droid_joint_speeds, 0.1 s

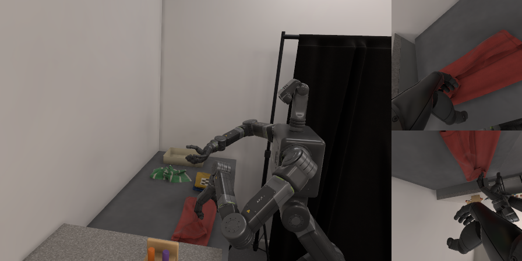R joints 75 64 -90 122 -21 -2 -41, 494 -105 282, 81 49 33, -16 72 -68, 47, tips 15 16 124, 21 78 125, 4 78 125, -13 78 122, -27 80 109. L joints 44 31 -58 125 39 -110 77, 343 98 77, -34 -5 -94, -93 -13 34, 62, tips 15 -8 124, 21 -85 125, 4 -85 125, -13 -86 122, -28 -88 109. Torso joints 314. Base. Camera 258 1221 760, 15 -96 -26, -98 -17 6

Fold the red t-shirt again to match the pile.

[-0.35, -0.07, 0.47, -0.01, 1.52, -0.72, -0.09, 0.51, 0.000, 0.000, 0.000, 0.000, 0.000, 0.000, 0.000, 0.000, 0.000, 0.000, 0.000, 0.000, 0.000, 0.000, 0.000, 0.00, 0.00, 0.00, 0.00, 0.00, 0.00, 0.00, 0.35, 0.000, 0.000, 0.000, 0.000, 0.000, 0.000, 0.000, 0.000, 0.000, 0.000, 0.000, 0.000, 0.000, 0.000, 0.000, -0.001, 0.000, 0.000, 0.00]
